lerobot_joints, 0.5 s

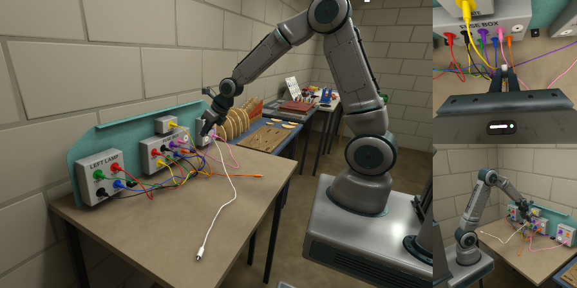R joints 10 22 5 112 -3 16 0, 621 -53 180, 49 -3 -87, -6 -100 0, 11. Torso joints 555. Base. Camera 173 723 492, 42 -83 -37, -88 -46 4
{"j1.pos": 10.4, "j2.pos": 22.2, "j3.pos": 5.4, "j4.pos": 112.5, "j5.pos": -2.7, "j6.pos": 15.8, "j7.pos": 0.2, "grip.pos": 10, "t1.pos": 555.1, "forward.pos": 0.0, "left.pos": 0.0, "turn_left.pos": 0.0}

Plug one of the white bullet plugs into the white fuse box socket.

{"j1.pos": 15.8, "j2.pos": 36.3, "j3.pos": 7.4, "j4.pos": 98.8, "j5.pos": -2.3, "j6.pos": 15.4, "j7.pos": -5.3, "grip.pos": 0, "t1.pos": 555.2, "forward.pos": 0.0, "left.pos": 0.0, "turn_left.pos": 0.0}
